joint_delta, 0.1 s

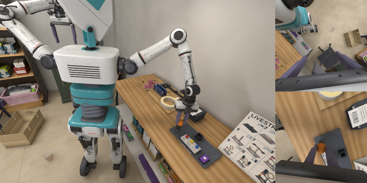R joints -11 128 -115 110 -125 -38 25, -94 -591 109, 0 0 -100, -1 -100 0, 35. L joints -11 134 45 100 -40 104 -141, 339 282 472, 0 0 -100, 0 100 0, 128. Torso joints 399. Base. Camera -664 -279 720, 83 -2 -56, 2 -100 6

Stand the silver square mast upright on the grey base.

R505488502494505507498492 L500503501500502500502500
